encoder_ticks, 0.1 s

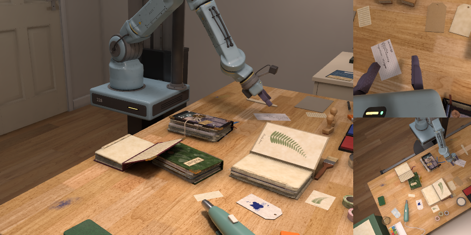R joints -80 44 6 103 -53 -19 -143, 61 644 90, -24 67 -70, 93 38 5, 72. Torso joints 447. Base. Camera 1320 1036 517, -80 -49 -36, -53 85 2
1132,2547,2119,3224,1446,1831,419,72,447,0,0,2048

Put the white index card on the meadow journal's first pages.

1149,2583,2187,3201,1338,1834,463,72,447,0,0,2048
